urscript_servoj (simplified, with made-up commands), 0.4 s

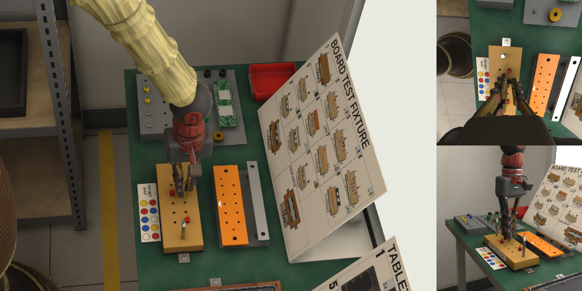R joints 30 26 37 90 0 27 -95, 499 -266 68, -1 0 -100, 91 -42 -1, 9. Torso joints 263. Camera -51 -949 1386, 41 44 -80, 79 -61 7
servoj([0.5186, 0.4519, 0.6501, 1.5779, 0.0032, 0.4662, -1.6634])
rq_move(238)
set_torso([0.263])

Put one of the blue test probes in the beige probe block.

servoj([0.5190, 0.4777, 0.6603, 1.5647, 0.0043, 0.4413, -1.6649])
rq_move(255)
